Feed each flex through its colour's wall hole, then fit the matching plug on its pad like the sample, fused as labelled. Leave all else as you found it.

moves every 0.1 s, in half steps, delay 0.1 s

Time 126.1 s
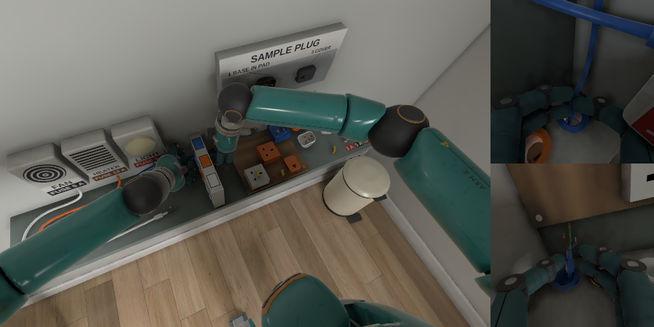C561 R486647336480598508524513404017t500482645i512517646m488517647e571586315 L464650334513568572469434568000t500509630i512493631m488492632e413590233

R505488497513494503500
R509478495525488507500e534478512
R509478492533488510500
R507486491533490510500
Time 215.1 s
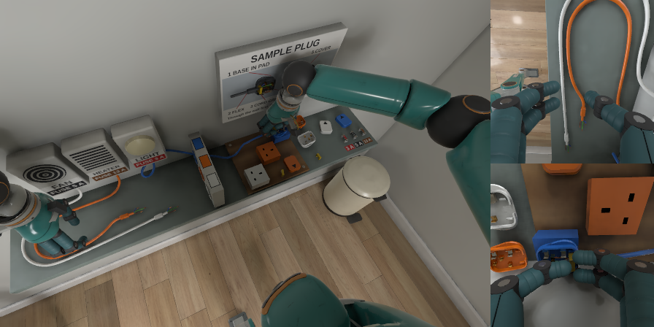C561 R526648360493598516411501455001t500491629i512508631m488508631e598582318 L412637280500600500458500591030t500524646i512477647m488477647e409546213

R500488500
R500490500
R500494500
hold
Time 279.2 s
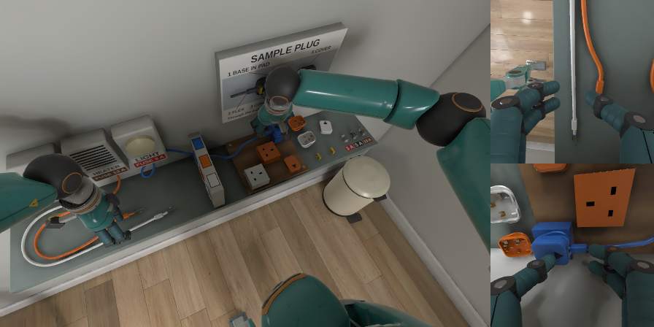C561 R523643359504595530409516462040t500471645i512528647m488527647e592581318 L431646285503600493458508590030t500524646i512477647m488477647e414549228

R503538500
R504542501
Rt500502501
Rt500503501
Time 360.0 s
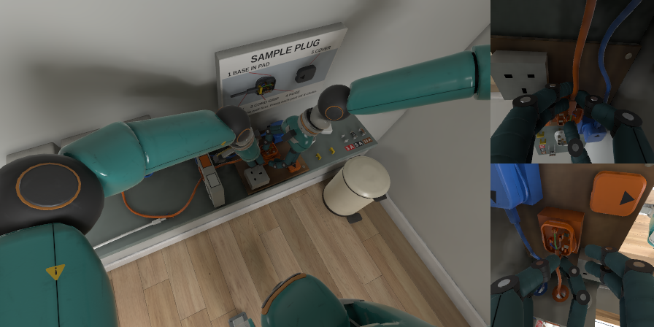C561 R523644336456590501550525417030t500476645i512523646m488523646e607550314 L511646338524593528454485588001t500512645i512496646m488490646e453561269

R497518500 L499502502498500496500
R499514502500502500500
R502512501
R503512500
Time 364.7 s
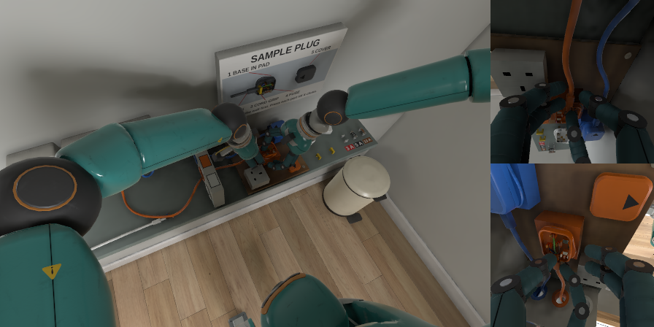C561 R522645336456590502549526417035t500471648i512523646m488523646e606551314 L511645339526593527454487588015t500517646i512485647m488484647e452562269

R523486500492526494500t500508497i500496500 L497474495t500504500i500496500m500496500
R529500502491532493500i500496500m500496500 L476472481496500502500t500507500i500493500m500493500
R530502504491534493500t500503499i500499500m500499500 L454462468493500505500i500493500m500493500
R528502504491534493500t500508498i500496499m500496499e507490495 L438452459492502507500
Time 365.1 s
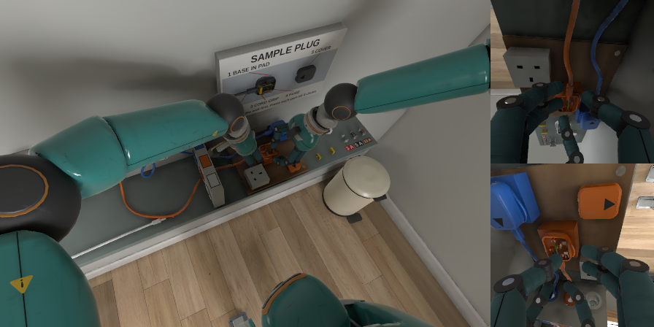C561 R528642337461592506530519406022t500480646i512518646m488518646e607543311 L506636335524594526454488588026t500522646i512479647m488479647e448555265

R528504504491534493500t500503500i500498500m500498500e511502499 L433450452489502507500
R528506504491534493500t500508497i500493498m500494498e513504500 L432454451489500507500
R528506504491534493500t500499501i500499501m500499501e514504498 L427460450491500508500
R528508504491534493500t500507498i500495499m500496499e513508500 L422476447491502508500
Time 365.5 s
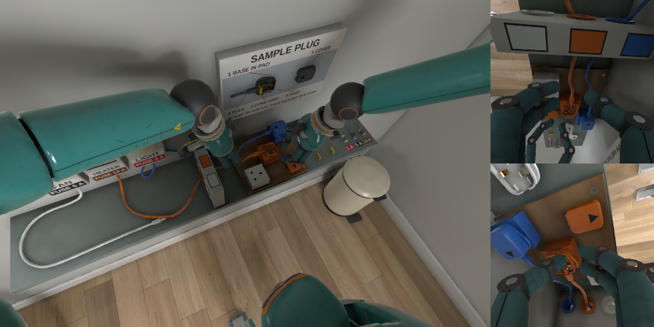C561 R534642338467594509509513401012t500486644i512514646m488515645e609543311 L493626326520596521455490589029t500524646i512477647m488477647e440548258

R526506505492534494500t500497501i500502501m500501501 L421490445491502508500
R526508505491534493500t500497501 L418508443489500507500
R526506505491534493500m500502501e503500500 L416516444491502508500
R526506505491534493500e510506500 L419522444491502508500
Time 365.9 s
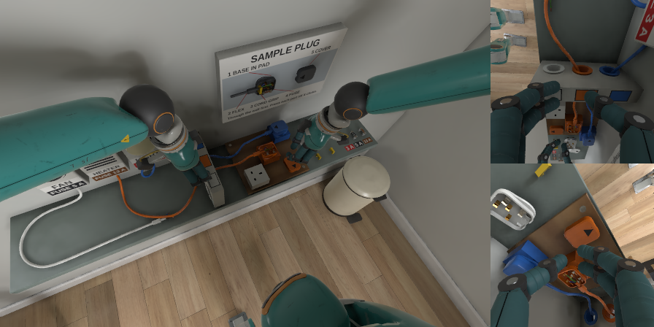C561 R540643339474596510484506402013t500484645i512515646m488515646e611543310 L475624314514598515456493590029t500524646i512477647m488477647e429543247

R526506505492534494500e507506501 L419524444491500508500
R526506505492534494500 L421522445491500508500
R526506505491534493500 L419524444491502508500e469502452
R526506505491534493500e503504500 L419524444491502508500e472502452
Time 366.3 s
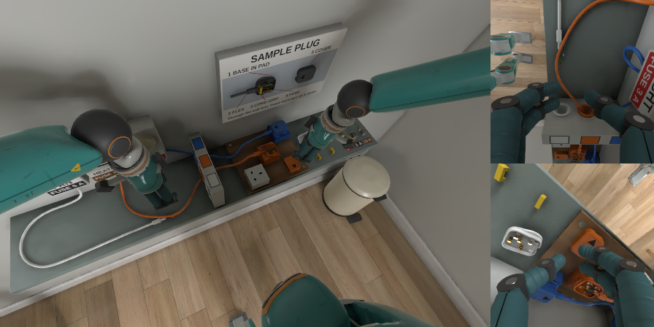C561 R546644340481598510459501409015t500483645i512515646m488516646e613544310 L457629301508599509457496590029t500524646i512477647m488477647e420544236

R526506505492534491500e509512502 L421524445491500508500e473504453
R529510505492534491500 L419526444491500508500e473508453
R526508505492534494500 L422526447491502508500
R525504507492532494500 L433520455494502508500
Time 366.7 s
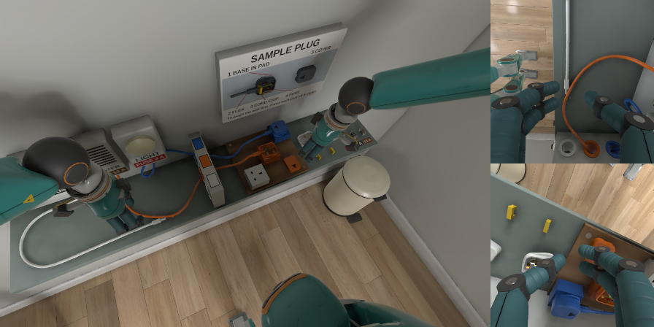C561 R552645341489599507437499422015t500483645i512515646m488516646e614545310 L439634289503600503458499591029t500524646i512477647m488477647e414545225

R526504505492532494500 L447516464495500506500
R528508504491534493500 L472510481
R526508505491534493500 L492504494
R526508505491534493500
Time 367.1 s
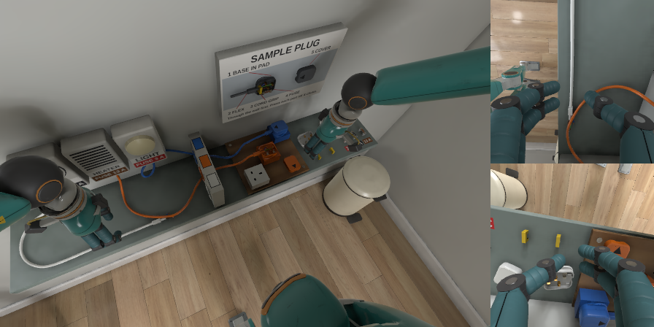C561 R558646342496600502418498443015t500483645i512515646m488516646e614546310 L430637283499600500458500591029t500524646i512477647m488477647e410546218

R525506507492532494500e509514502
R515504504495520496500
R506502502
hold
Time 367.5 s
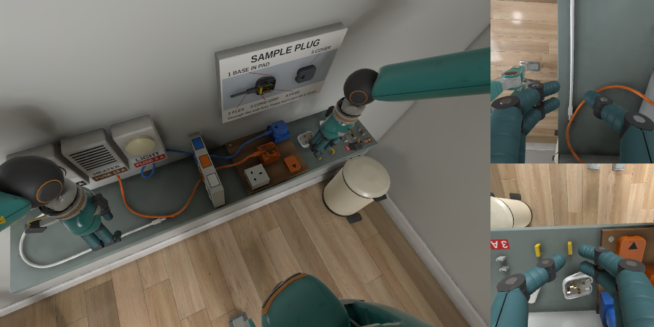C561 R561647343499600499410498456015t500483645i512515646m488516646e616548311 L430636283499600500458500591029t500524646i512477647m488477647e411546218

hold
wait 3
L501502498
hold
hold
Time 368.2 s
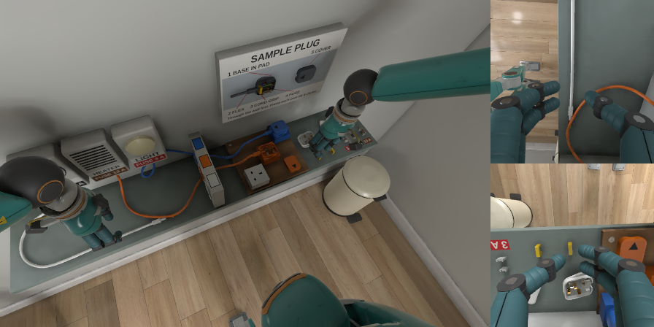C561 R561647343499600499410499456015t500483645i512515646m488516646e616548311 L430637283499600500458500591029t500524646i512477647m488477647e411546218

hold
R502518501
R503532502501500498500
R502534501
R499526502
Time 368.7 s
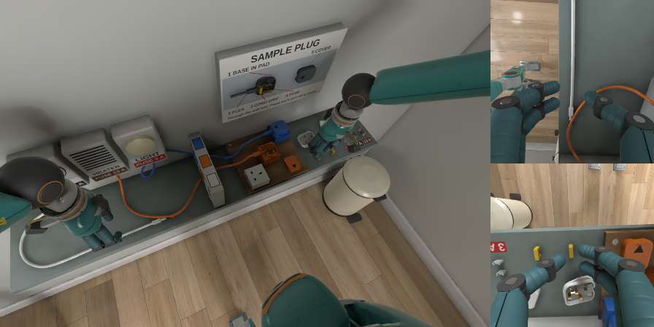C561 R562651344499600500410499456015t500483645i512515646m488516646e614550312 L430637283499600500458500591029t500524646i512477647m488477647e411546218

R502522501
R502516501
R500510500
hold
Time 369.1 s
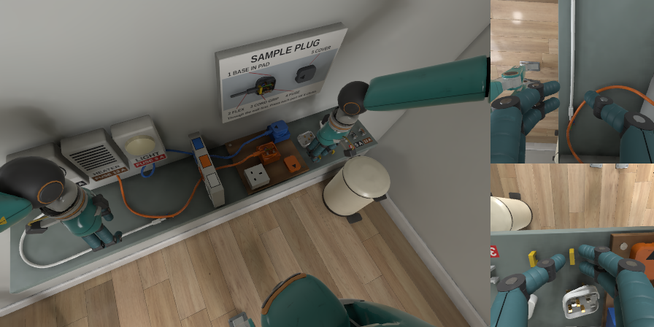C561 R562655344500600500410499456015t500483645i512515646m488516646e614552313 L430637283499600500458500591029t500524646i512477647m488477647e411546218

hold
Rt500504500i500496500m500496500
Rt500505500m500495500
Rt500505500i500496500
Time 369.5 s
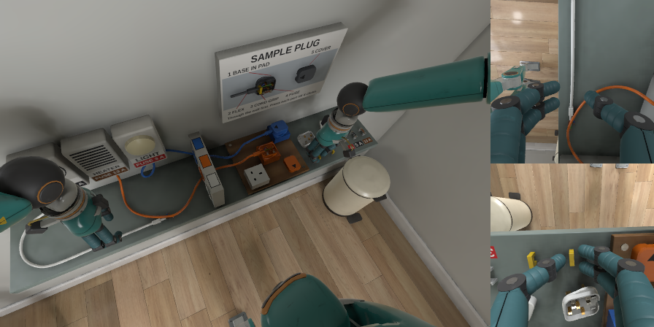C561 R562655344500600500410499456013t500484645i512514646m488514647e613552313 L430637283499600500458500591029t500524646i512477647m488477647e411546218

Rt500502500i500499500m500499500
Rt500504498i500497499m500497499
Rt500501500i500499500m500499500
Rt500504499i500497499m500497499
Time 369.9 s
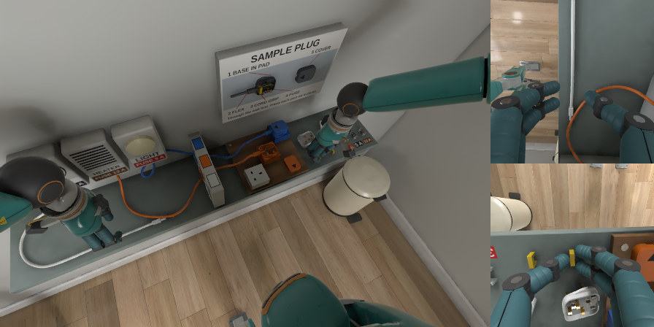C561 R562655344500600500410499456005t500489645i512511646m488511646e613552313 L430637283499600500458500591029t500524646i512477647m488477647e411546218

hold
Rm500497499
R500494500
R500484500i500497499
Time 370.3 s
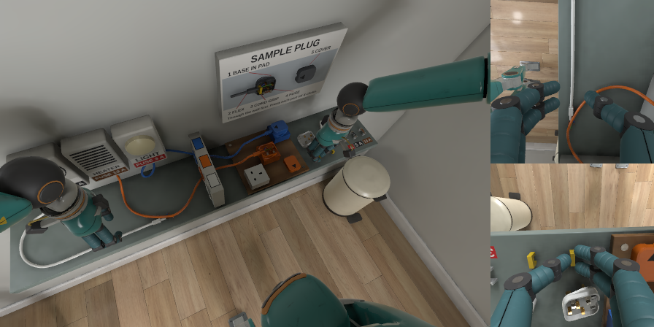C561 R562655344500600500410499456003t500490645i512510646m488510646e613552313 L430637283499600500458500591029t500524646i512477647m488477647e411546218

R500472500
R501468498t500503499
R500476500
hold
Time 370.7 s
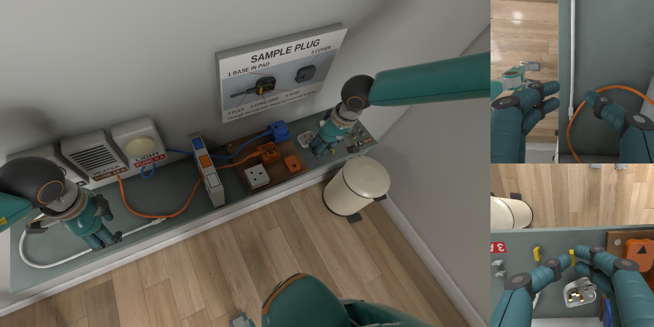C561 R562649344499600500410499456003t500490645i512510646m488510646e615550312 L430637283499600500458500591029t500524646i512477647m488477647e411546218

hold
hold
R461490497e467492507
R421480494e437488512
R399474492e425490512 L498500499
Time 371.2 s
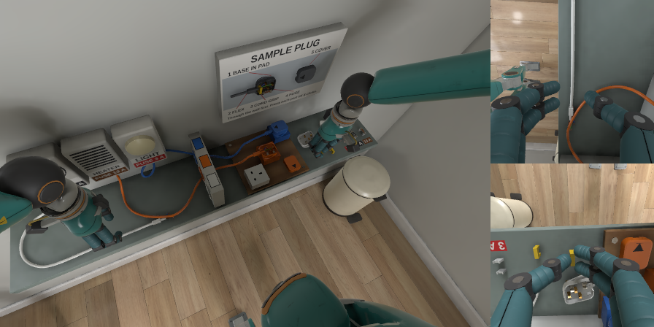C561 R559648344499600500410499456003t500490645i512510646m488510646e613549312 L431637283499600500458500591029t500524646i512477647m488477647e411546218

R395474491e420496511
R393472490e418498507
R395472491499502502500e419500502
R401472493
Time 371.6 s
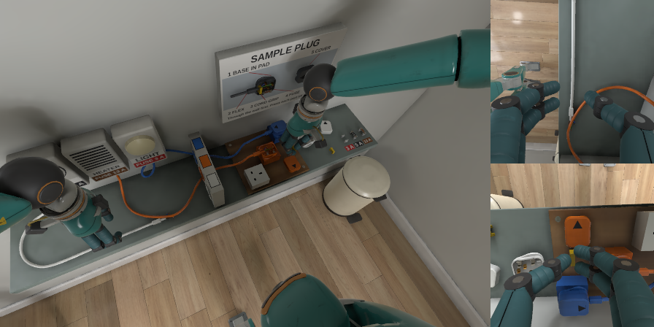C561 R534642341500600499410500456003t500490645i512510646m488510646e592547314 L430637283499600500458500591029t500524646i512477647m488477647e411546218

R415484492
R444504494
R468520498
R489520501
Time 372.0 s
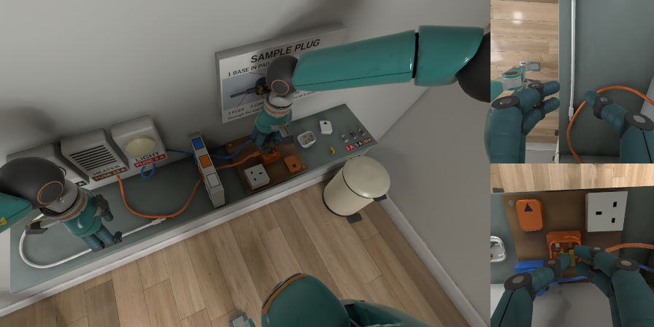C561 R519639340499600499410499457003t500490645i512510646m488510646e582549314 L430637283499600500458500591029t500524646i512477647m488477647e411546218

R497508500
hold
hold
R503502502500502500500
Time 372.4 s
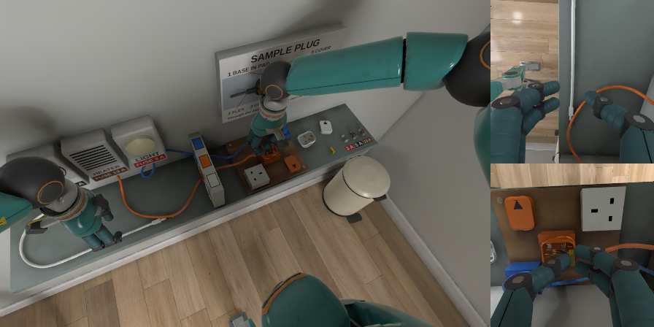C561 R517642340499600499410499457003t500490645i512510646m488510646e580551314 L430637283499600500458500591029t500524646i512477647m488477647e411546218

R503506505
R503508505500502500500
R502510501
R500510500
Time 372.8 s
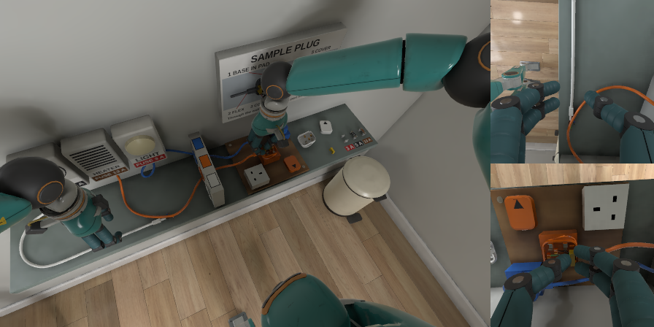C561 R518643341499600499409499458003t500490645i512510646m488510646e580552315 L430637283499600500458500591029t500524646i512477647m488477647e411546218

hold
R500502500
hold
hold
Rt500502500i500499500m500499500
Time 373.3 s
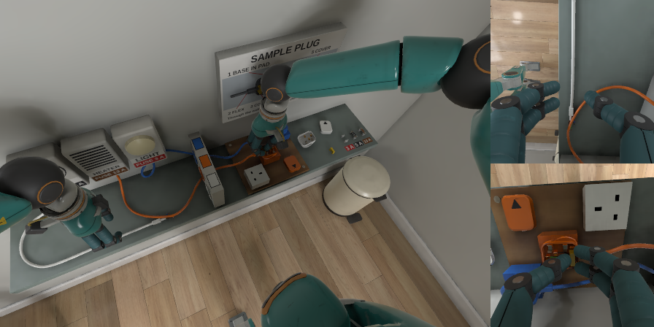C561 R518644341499600499409499458003t500490645i512510646m488510646e580553315 L430637283499600500458500591029t500524646i512477647m488477647e411546218

Rt500499500i500499500m500499500
Rt500498500i500502500m500502500
Rt500497500i500503500m500503500
Rt500497500i500504500m500504500
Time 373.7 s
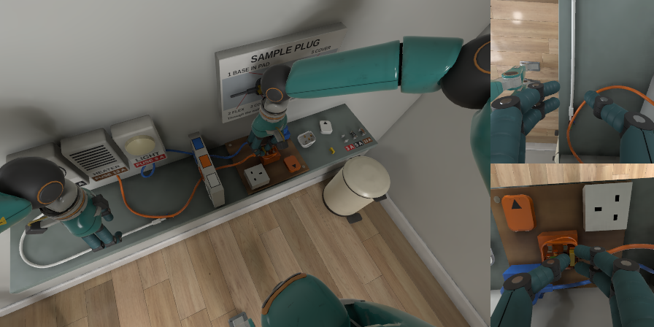C561 R518644341499600499409499458006t500488645i512511646m488511646e580553315 L430637283499600500458500591029t500524646i512477647m488477647e411546218

Rt500497500i500502500
Ri500502500
Rt500498500
Rm500501500
hold
R500496500t500494500i500506500m500506500
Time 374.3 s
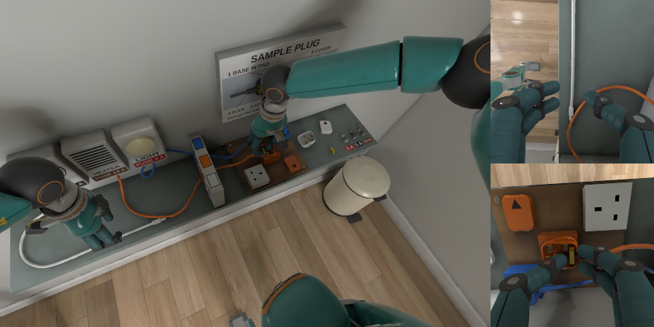C561 R518644341499600499409499458012t500485645i512514646m488514646e580553315 L430637283499600500458500591029t500524646i512477647m488477647e411546218

R498490499501500498500
R494488498503500492500e478484493
R488494496508500483500
R483502492510500477500
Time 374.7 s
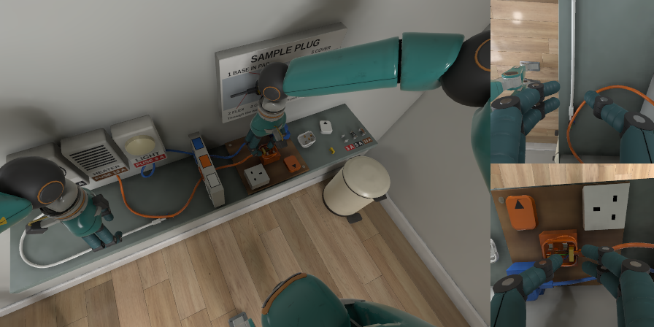C561 R517643340503600501409503458023t500479645i512520646m488519646e578551314 L431637283499600500458500591029t500524646i512477647m488477647e411546218

R482502491511500476500
R483502492510500477500
R483502492510500477500
R487502494509500482500
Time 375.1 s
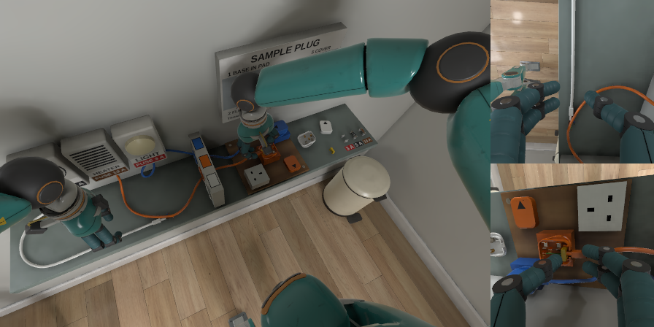C561 R514643339520598509411522459024t500479645i512520646m488520646e566551311 L430637283499600500458500591029t500524646i512477647m488477647e411546218

R492502497
hold
hold
hold
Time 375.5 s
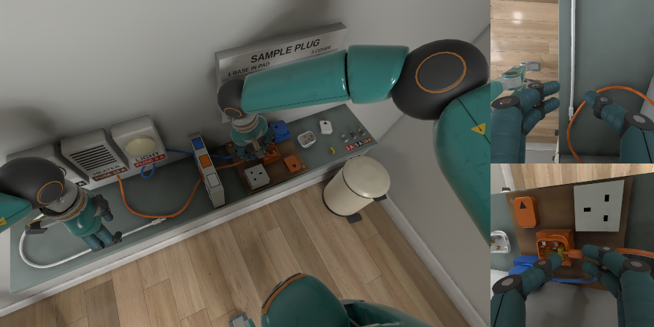C561 R513643338526596512413528460024t500479645i512520646m488520646e560552308 L430637283499600500458500591029t500524646i512477647m488477647e411546218

hold
R507484488
R517468475
R525460461e525446491
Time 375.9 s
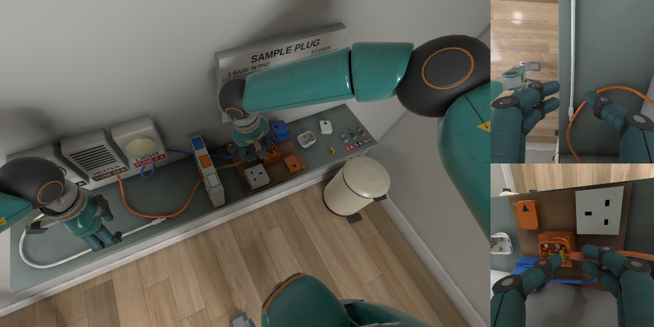C561 R515640336526596512413528460024t500479645i512520646m488520646e562548308 L430637283499600500458500591029t500524646i512477647m488477647e411546218

R531462451
R533460445
R532464449
R522478469
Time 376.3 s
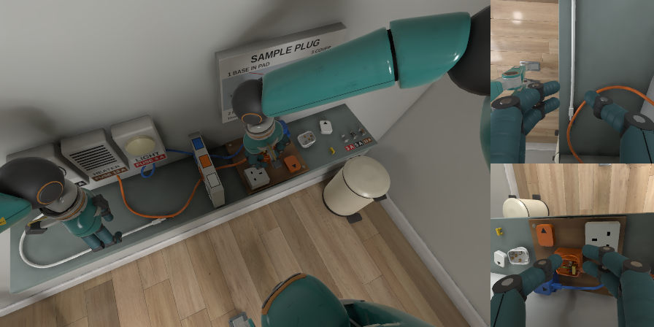C561 R522632325525596512413528460024t500479645i512520646m488520646e569537306 L430637283499600500458500591029t500524646i512477647m488477647e411546218

hold
R498500499
hold
hold
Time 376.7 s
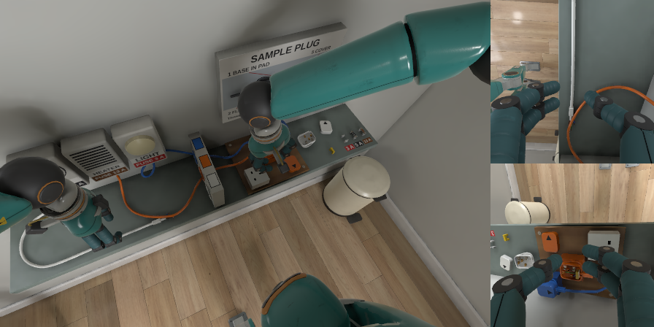C561 R522631323526596512413528460024t500479645i512520646m488520646e570536306 L430637283499600500458500591029t500524646i512477647m488477647e411546218

hold
Rt500497501i500503501m500503501
Rt500484505i500515504m500516504
Rt500469505i500534504m500534504
Rt500456501i500542501m500546500
Rt500461496i500541496m500539496
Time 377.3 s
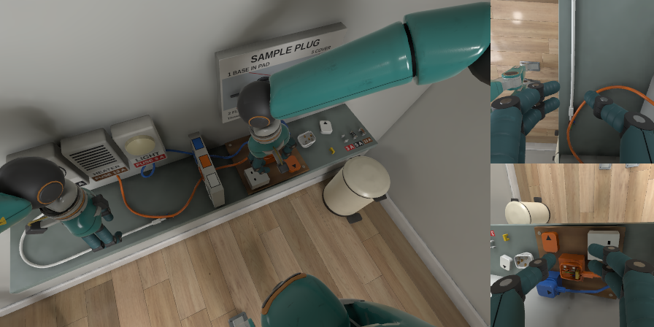C561 R522631323526596512413528460051t500465650i512533650m488534650e570536306 L430637283499600500458500591029t500524646i512477647m488477647e411546218

Rt500474494m500525495
Rt500487496i500513497
hold
hold
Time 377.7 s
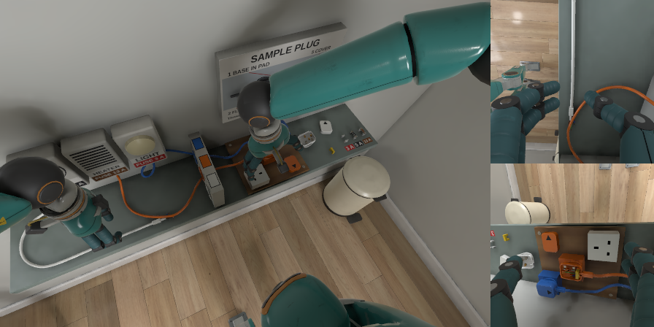C561 R522631323526596512413528460126t500427646i512573647m488572647e570536306 L430637283499600500458500591029t500524646i512477647m488477647e411546218

hold
Rt500509500i500492500m500491500
Rt500513500i500488500m500488500
Rt500512500m500488500
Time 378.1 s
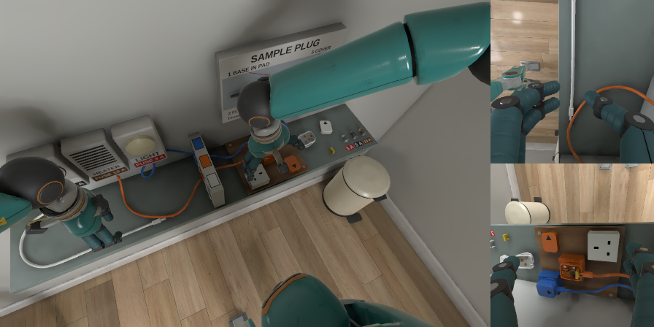C561 R522631323526596512413528460126t500426646i512572647m488572647e570536306 L430637283499600500458500591029t500524646i512477647m488477647e411546218

Rt500509499i500490499m500489499
Rt500507500i500489500m500489500
Rt500506500i500489500m500488500
Rt500506500i500488500m500487499
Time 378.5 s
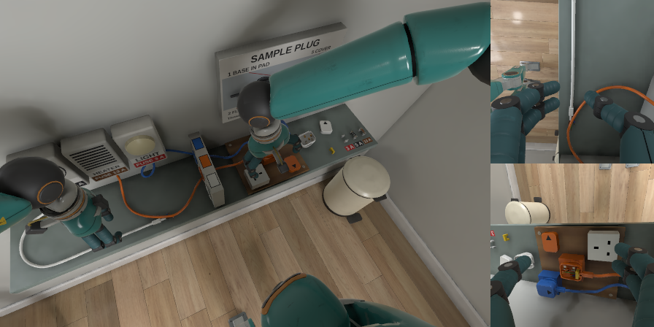C561 R522631323526596512413528460099t500440645i512557647m488556646e570536306 L430637283499600500458500591029t500524646i512477647m488477647e411546218

Rt500507500i500489498m500488495
Rt500507500i500489494m500488490
Rt500508500i500488488m500487485
Rt500508498i500487486m500488489
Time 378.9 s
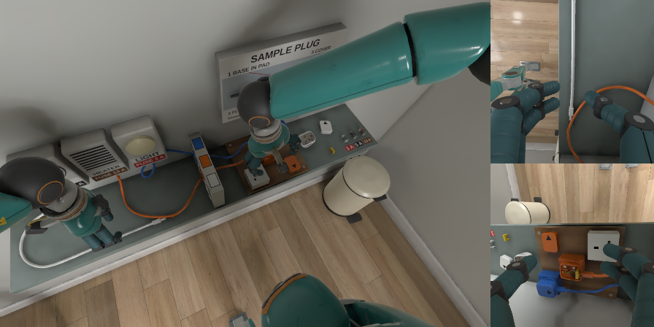C561 R522631323526596512413528460077t500448646i512543645m488540642e570536306 L430637283499600500458500591029t500524646i512477647m488477647e411546218

Rt500509494i500489489m500489493
Rt500509491i500490495m500490498
Rt500511487i500490498m500488499
Rt500511489i500487500m500489500
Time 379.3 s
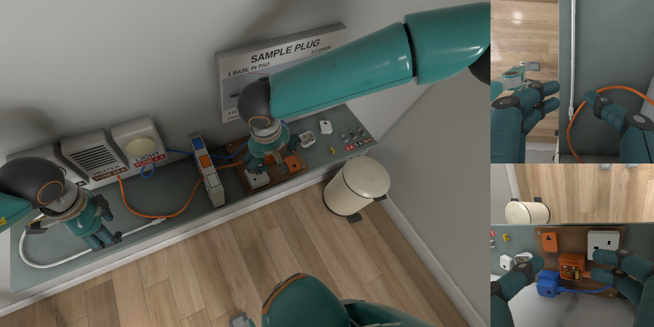C561 R522631323526596512413528460052t500459641i512529631m488526631e570536306 L430637283499600500458500591029t500524646i512477647m488477647e411546218

Rt500510493i500492500m500495500
Rt500507497i500495500m500496500
Rt500506499i500496500
Rt500505500
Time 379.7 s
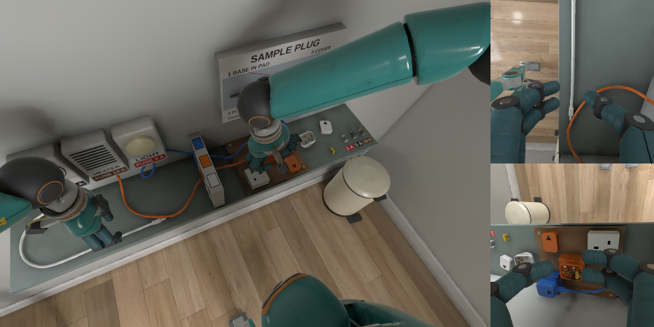C561 R522631323526596512413528460029t500471630i512518631m488517631e570536306 L430637283499600500458500591029t500524646i512477647m488477647e411546218

Rt500508500
hold
Rt500506500
Rt500500499
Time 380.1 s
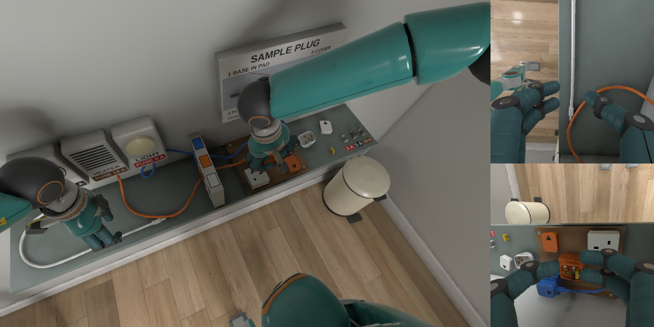C561 R522631323526596512413528460019t500479630i512515631m488516631e570536306 L430637283499600500458500591029t500524646i512477647m488477647e411546218

Rt500501499i500498499m500498499
Rt500502500i500500499m500499500
Rt500502499i500499499m500499499
Rt500502500i500501500m500501500
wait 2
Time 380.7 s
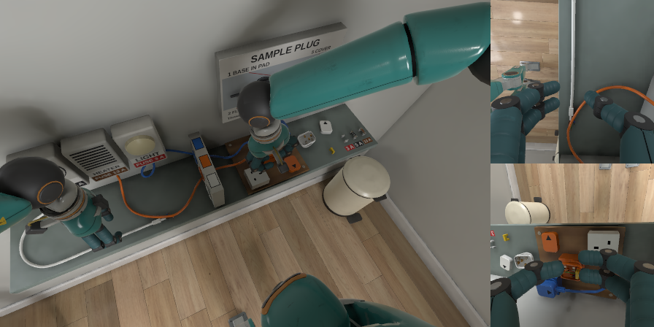C561 R522631323526596512413528460015t500483629i512515630m488515630e570536306 L430637283499600500458500591029t500524646i512477647m488477647e411546218

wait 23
R499510512498500506500
R494528533493500515500e518524516
R490542551490502523500
R488546557490504525500
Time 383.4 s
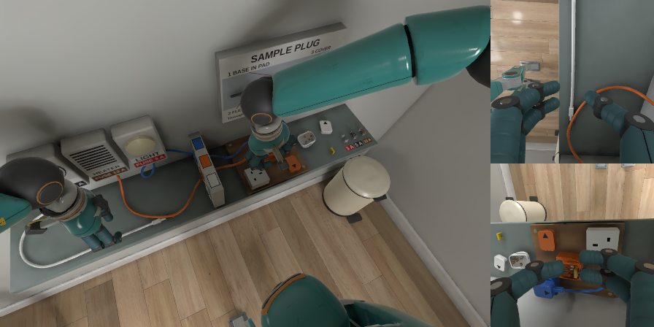C561 R522634326521597509412523459015t500483629i512515630m488516630e572538308 L430637283499600500458500591029t500524646i512477647m488477647e411546218

R489546553490504523500
R492536542492502519500
R494526531495500516500
R495518522496500512500
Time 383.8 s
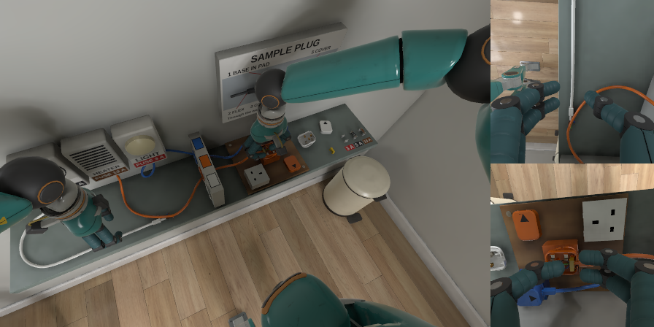C561 R519643337505600502408505460015t500483629i512515630m488516630e578549313 L430637283499600500458500591029t500524646i512477647m488477647e411546218

R497512513498502506500
R498506506
hold
hold
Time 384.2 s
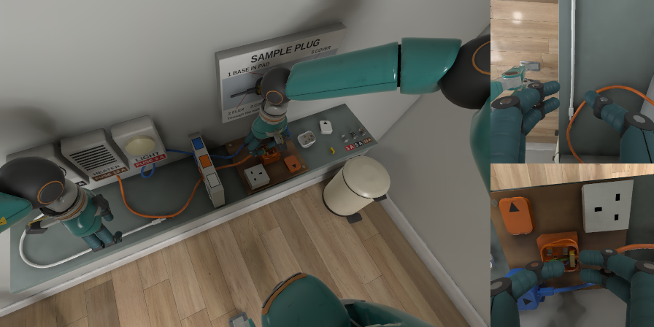C561 R518646341499600500408499461015t500483629i512515630m488516630e580553315 L430637283499600500458500591029t500524646i512477647m488477647e411546218

hold
hold
R500506500499498502500
R498510499
R500512500
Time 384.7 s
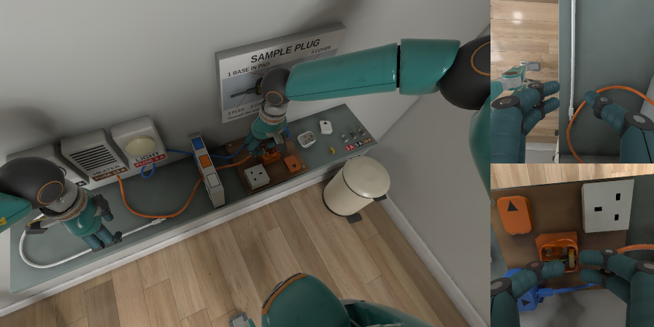C561 R518647340499600499408498460015t500483629i512515630m488516630e580554315 L430637283499600500458500591029t500524646i512477647m488477647e411546218

R500510500500498500500
R500508500
R500506500e494498501
hold
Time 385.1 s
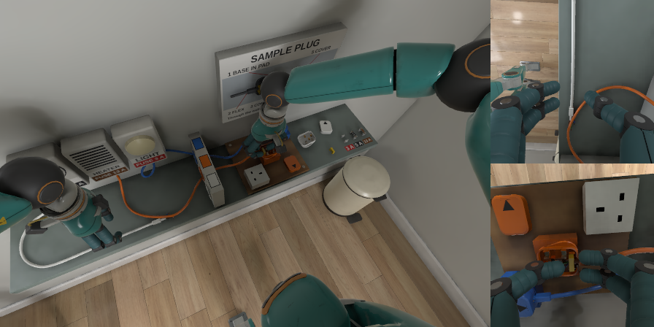C561 R518648340498600499409498459015t500483629i512515630m488516630e580555315 L430637283499600500458500591029t500524646i512477647m488477647e411546218

hold
hold
R500500500
Rt500505500i500495500m500496500
hold
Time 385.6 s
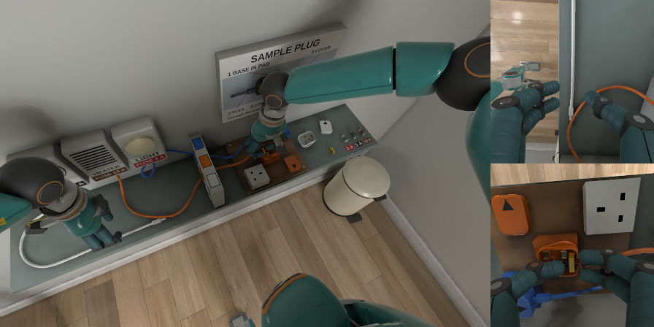C561 R518649340499600499409498459015t500483629i512515630m488515630e579554315 L430637283499600500458500591029t500524646i512477647m488477647e411546218

Rm500495500
Rt500503500i500495500m500495500
Rt500503500i500495500m500495500
Rt500503500i500495500m500495500
